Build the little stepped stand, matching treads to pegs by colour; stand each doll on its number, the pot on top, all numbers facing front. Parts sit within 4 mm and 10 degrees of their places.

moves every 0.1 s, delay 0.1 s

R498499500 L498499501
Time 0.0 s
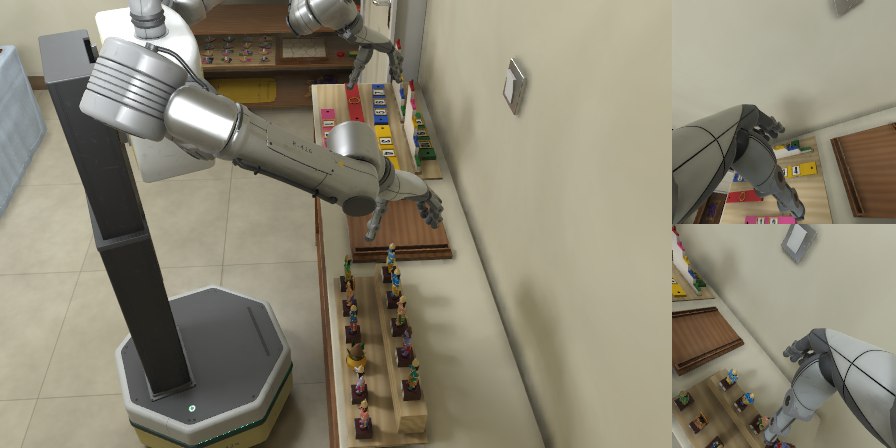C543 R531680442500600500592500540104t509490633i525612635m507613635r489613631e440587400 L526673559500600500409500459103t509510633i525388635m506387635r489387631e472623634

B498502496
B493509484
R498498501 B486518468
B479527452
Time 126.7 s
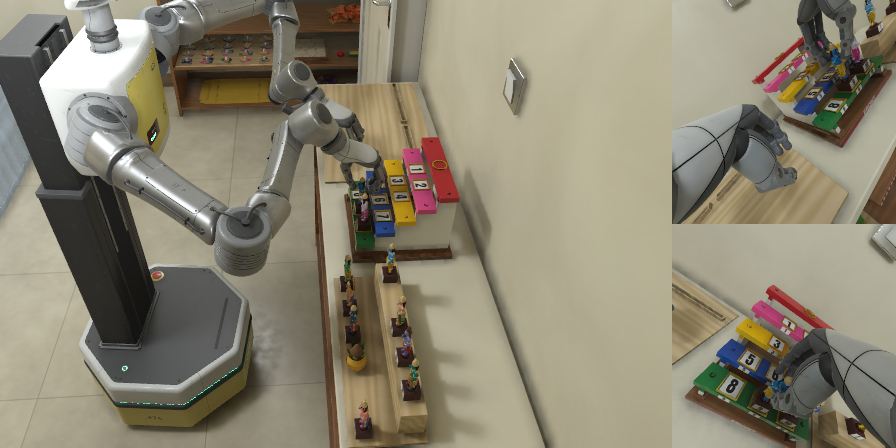C543 R520721522507600503600493503029t515526634i525572636m506572635r489569631e458686437 L509734574520598493409521535027t515471634i525428635m506427635r489427631e457664671

R503463486t500502500r500503500
R509465471
R513473457i499500500
R516481449e480483472
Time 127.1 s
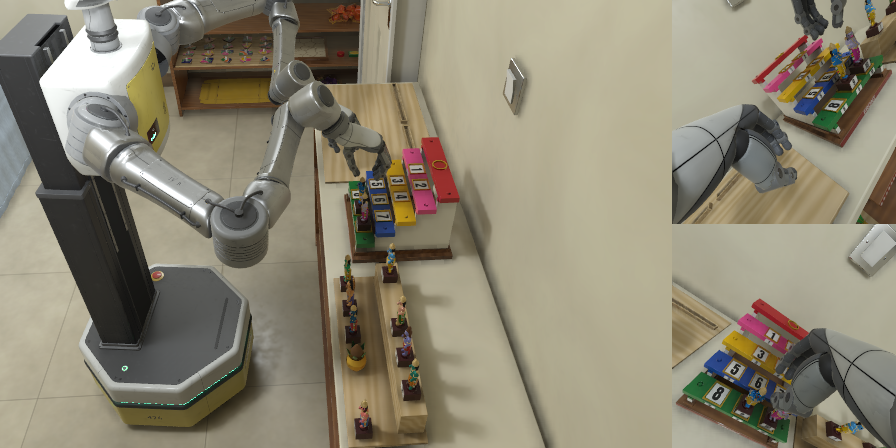C543 R522707516507600503600493503028t515528634i525572636m506572635r489573631e457678433 L509734574520598492409521535027t515471634i525428635m506427635r489427631e457665671

R516487446500500501500e476486470
R515490446e476489473
R511494445e477491476
R507496444499499501500e475490476
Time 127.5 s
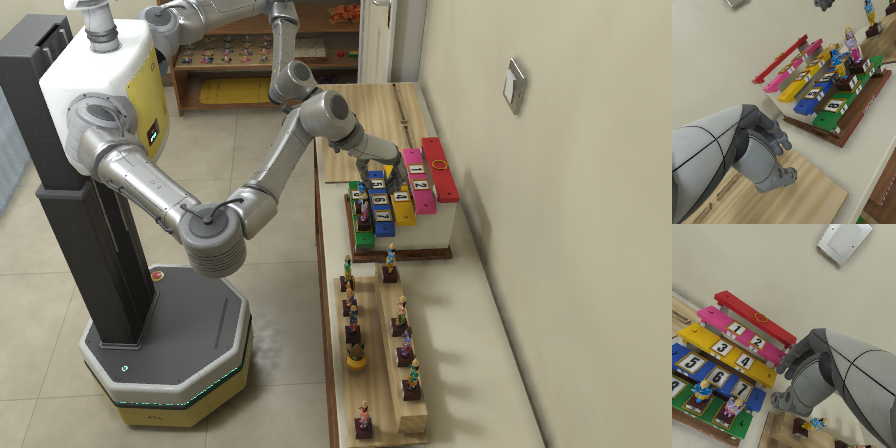C543 R528701495506600504600494503028t515528634i524573636m506572635r489573631e448672421 L509734574520598493409521535027t515471634i525428635m506427635r489427631e457664671

R504499444499499502500
R503501444499499502500
R504504444
R505505444498500501500
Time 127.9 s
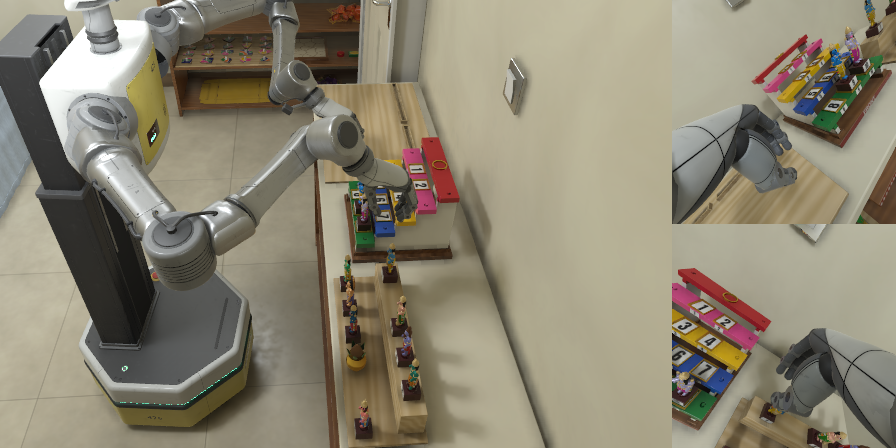C543 R530700471503600503600496505028t515528634i524573636m506572635r489573631e436668411 L509734574520598493409521535027t515471634i525428635m506427635r489427631e457665671

R506506444498500501500
R506506445499499501500
R506506445499499501500
R506507445e490496495
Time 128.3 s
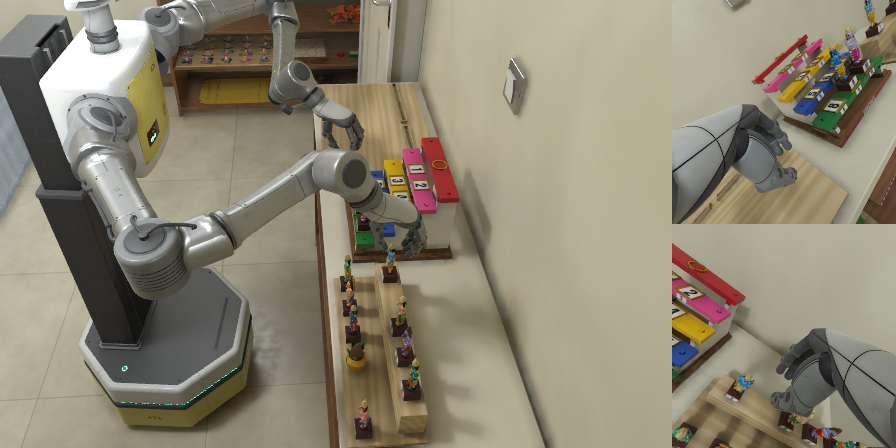C543 R533703448502600501600498506028t515528634i524573636m506572635r489573631e427667406 L509734574520598493409521535027t515471634i525428635m506427635r489427631e457665671

R506508452
R504509464499500500500
R502509478
R501506491
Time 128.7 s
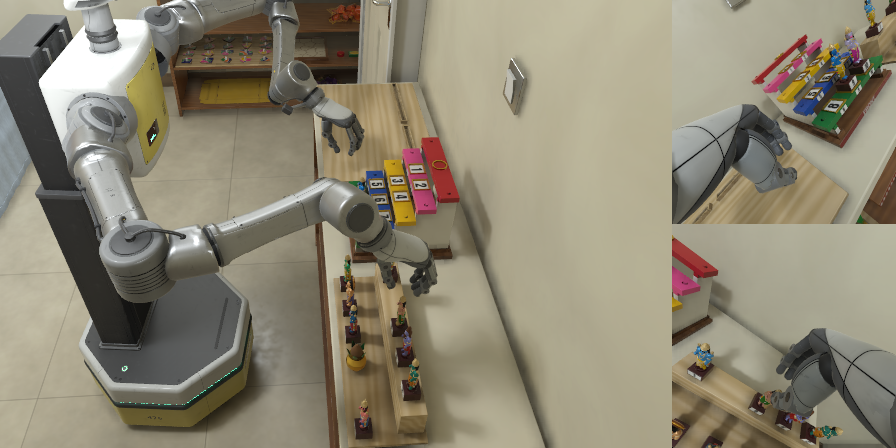C543 R535707428501600501600499507028t515528634i524573636m506572635r489573631e424666404 L509734574520598493409521535027t515471634i525428635m506427635r489427631e457665671

R499502499
R499500502
hold
hold
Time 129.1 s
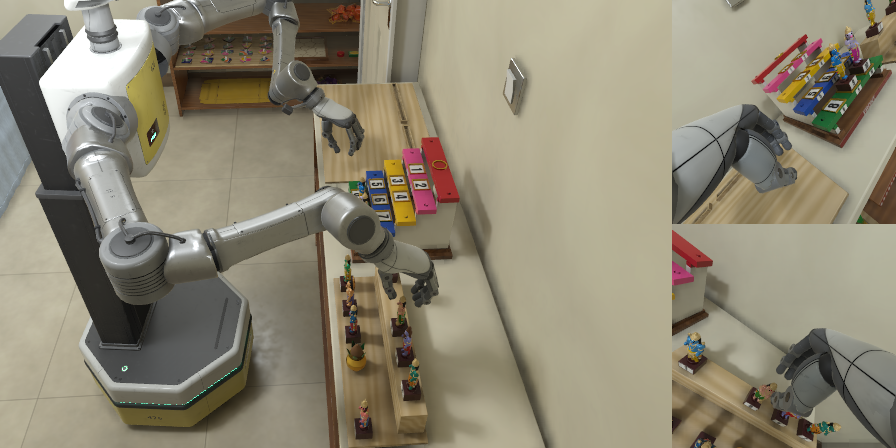C543 R535709425501600500600499507028t515528634i524573636m506572635r489573631e423666403 L509734574520598493409521535027t515471634i525428635m506427635r489427631e457664671

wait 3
R498498502
R498498503
hold
hold
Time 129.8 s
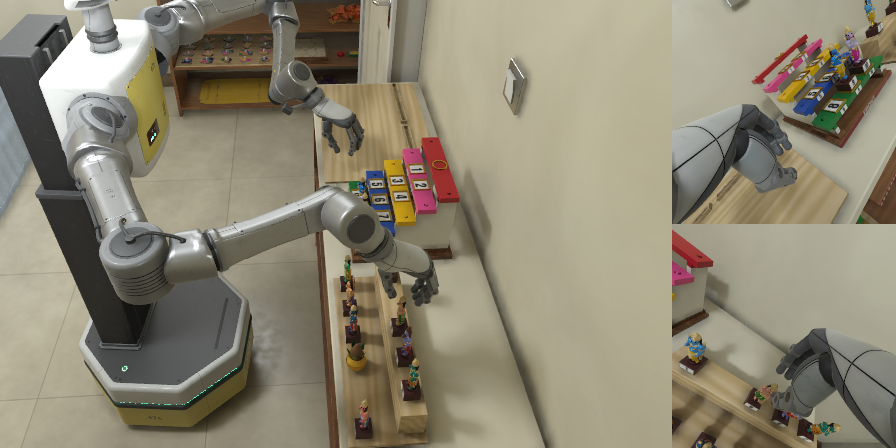C543 R535709426501600500600499506028t515528634i524573636m506572635r489573631e423666403 L509734574520598493409521535027t515471634i525428635m506427635r489427631e457664671

hold
R499509501
R499520501500500501500t500502500i500497500m500498500r500499500
R499527501t501505500i500494500m500495500r500495500
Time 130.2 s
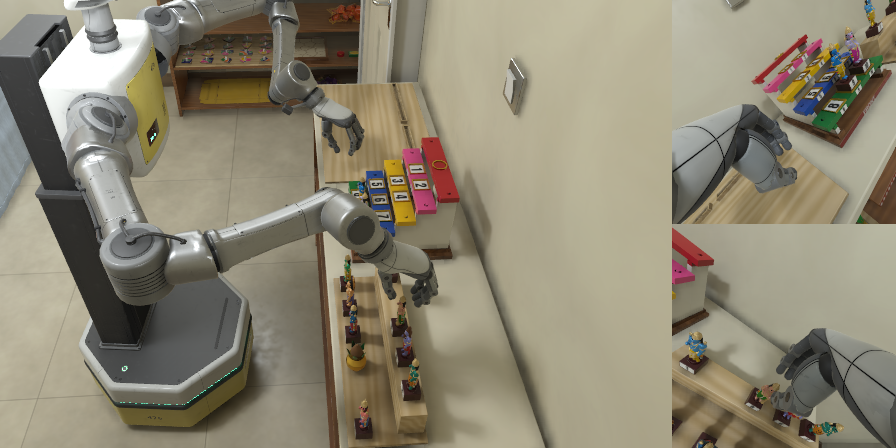C543 R535712426500600500600500507028t515528634i524572636m506572635r489573631e423667403 L509734574520598493409521535027t515471634i525428635m506427635r489427631e457664671

R499526501t501505500i500494500m500495500
R499517501t501505500i500494500m500495500r500495500
R498507501t501504500i500494500m500495500r500495500
Rt501504500i500493500m500495500r500495500
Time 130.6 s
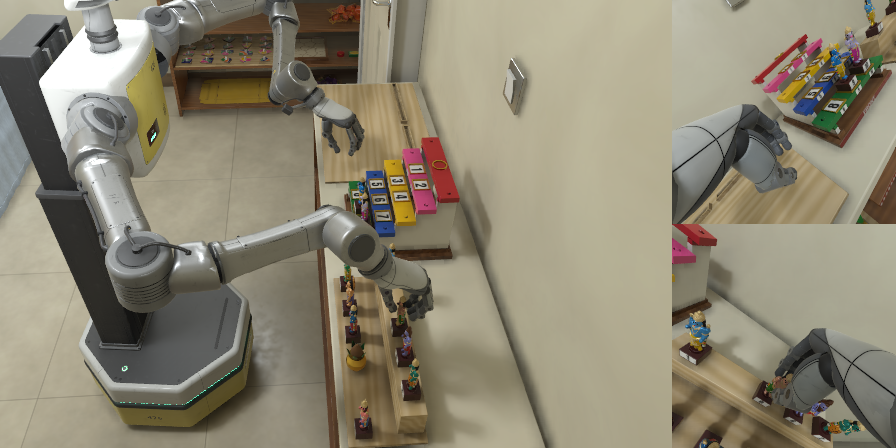C543 R536721426500600500600500506015t516534634i525565636m506566636r489568631e423672404 L509734574520598493409521535027t515471634i525428635m506427635r489427631e457664671

Rt501504500i500493499m500494499r500495500
Rt500499500i500498499m500494500r500495500
R499499500m500497500r500495500
Rt501507498i500496499m500500499r500493500
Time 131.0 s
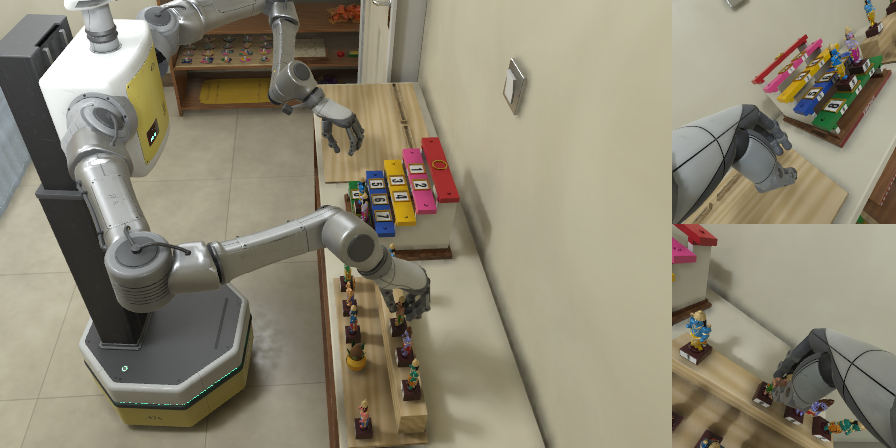C543 R535721426500600500600500506010t516534635i525560636m506561636r489561631e423672404 L509734574520598493409521535027t515471634i525428635m506427635r489427631e457664671

Rt502513496i499493498m500500498
R499499501t502516495i499491497m500498498
Rt501514496
R499497501t501513497i498491497
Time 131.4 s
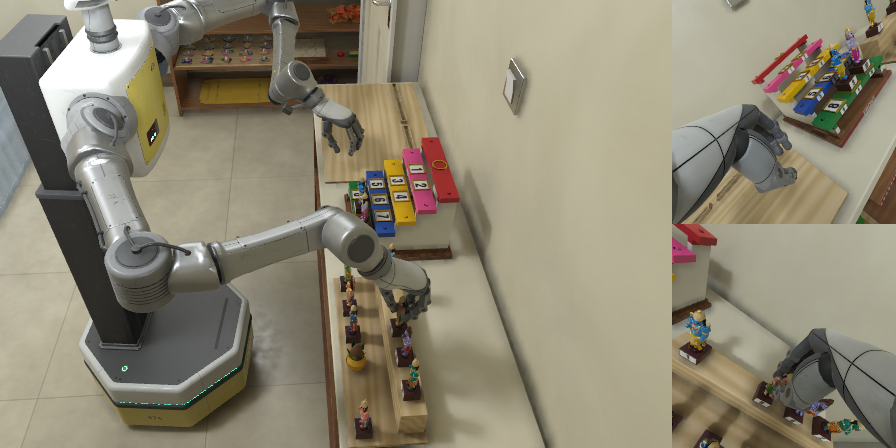C543 R535721426500600500600500506007t516537634i525560636m506562635r489555631e423672404 L509734574520598493409521535027t515471634i525428635m506427635r489427631e457664671

R498494502t501513497
R496487505t501513496
R492480511t501512496i498490496m500496499
R485472522
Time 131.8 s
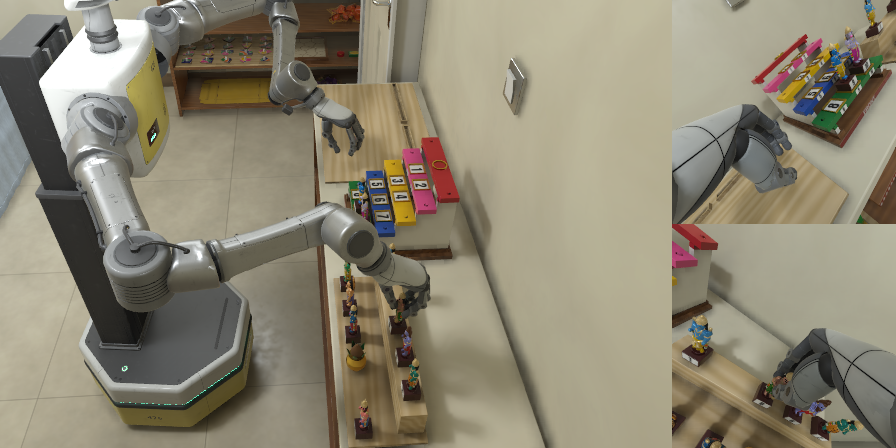C543 R535718427500600500600500506007t516538634i525560636m506562635r489555631e423671403 L509734574520598493409521535027t515471634i525428635m506427635r489427631e457665671

R477467532499500500500
R473464539499500501500
R473465542499500501500e499482500
R476468546499500501500
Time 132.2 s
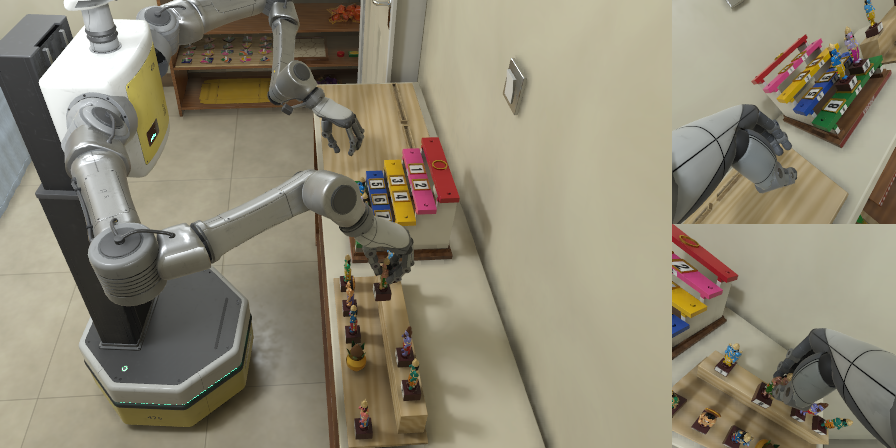C543 R526705440500600499600500506007t516537634i525560636m507561635r489555631e420665402 L509734574520598493409521535027t515471634i525428635m506427635r489427631e457664671

R479472549499500502500
R484475553499499502500
R488480556499499502500
R493485558498500502500
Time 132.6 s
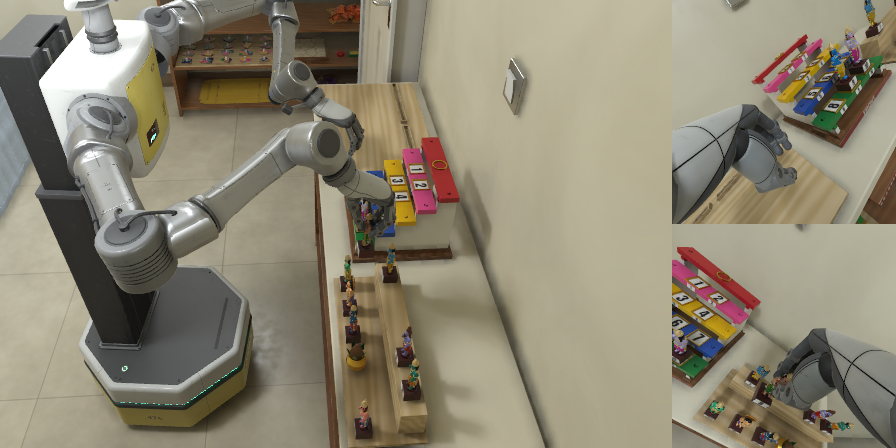C543 R519695460498600497600502507007t516537634i525560636m507561635r489555631e424660404 L509734574520598493409521535027t515471634i525428635m506427635r489427631e457665671

R497488559498500502500
R500491560498500502500
R501493560498500502500
R500493560498500501500e542496540
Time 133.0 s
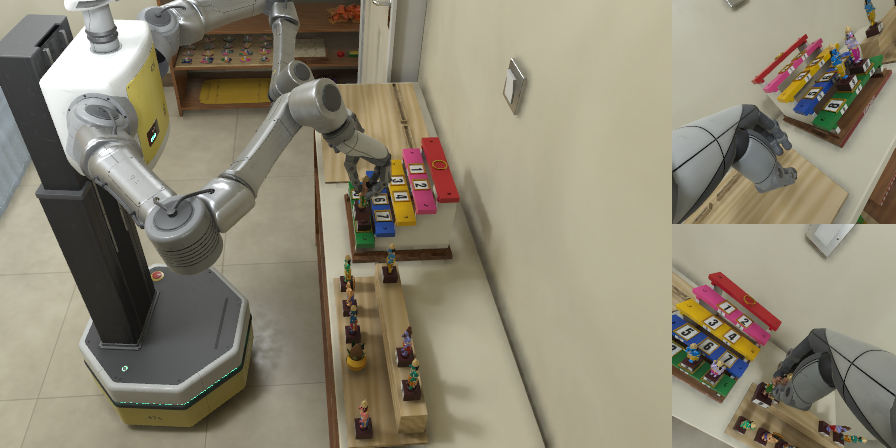C543 R518691484496600494600505506007t516537634i525560636m507561635r489555631e440661414 L509734574520598493409521535027t515471634i525428635m506427635r489427631e457665671

R499492559498499501500
R497490559498499501500
R495490558498500502500
R494491558498500502500
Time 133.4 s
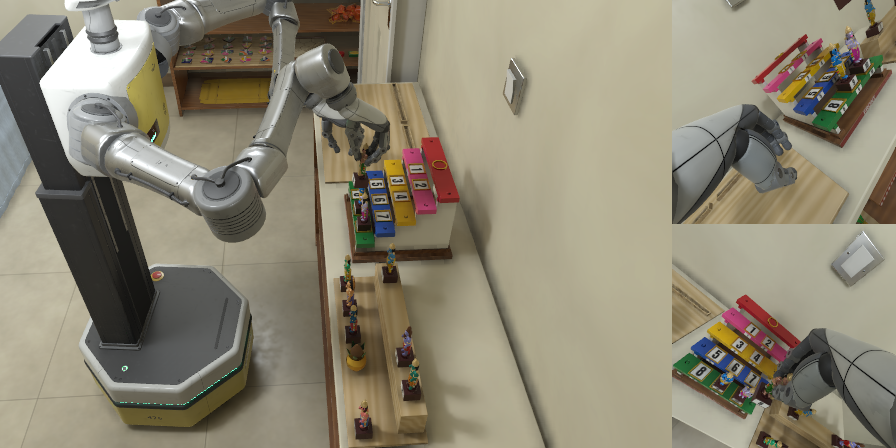C543 R518687508494599491600507507007t516537634i525560636m507561635r489555631e456659431 L509734574520598493409521535027t515471634i525428635m506427635r489427631e457665671

R493494557498500501500
R494506553498500501500
R497522547498499501500
R502539534
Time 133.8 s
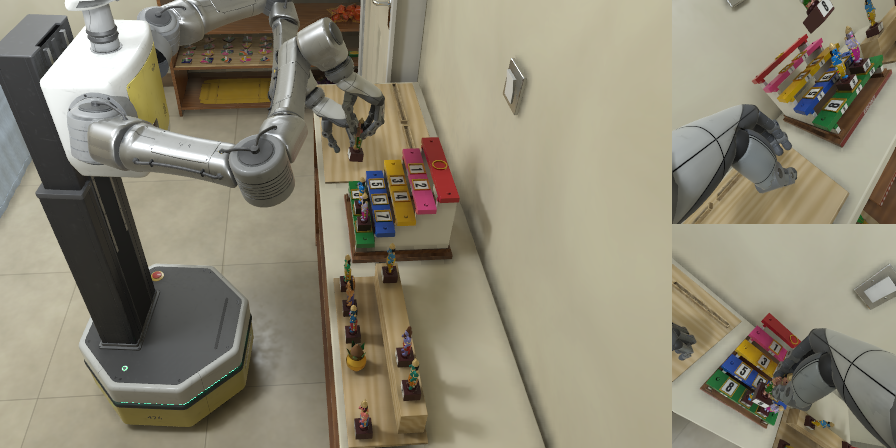C543 R517688531491599487599510506007t516537634i525560636m507561635r489555631e468657451 L509734574520598493409521534027t515471634i525428635m506427635r489427631e457665671

R505548521500500500500e508525517
R506548508
R505541502
R502526499
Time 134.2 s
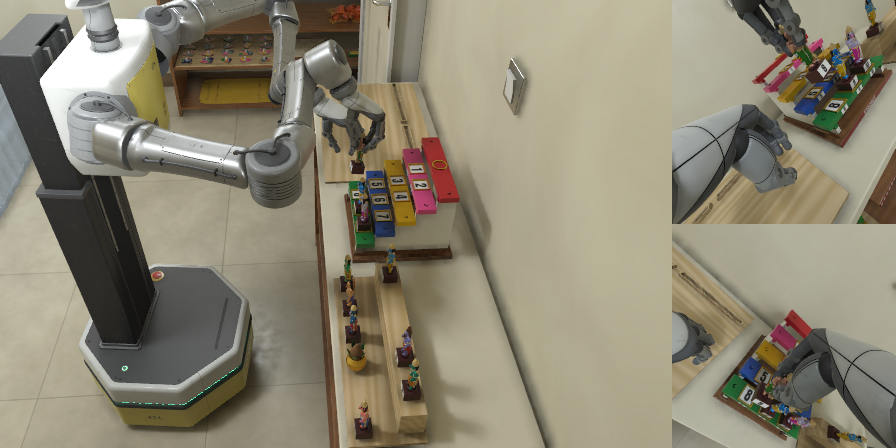C543 R519707540490599486599511506007t516537634i525560636m507561635r489555631e472665460 L509734574520598493409521535027t515471634i525428635m506427635r489427631e457664671

R500511499
hold
hold
hold
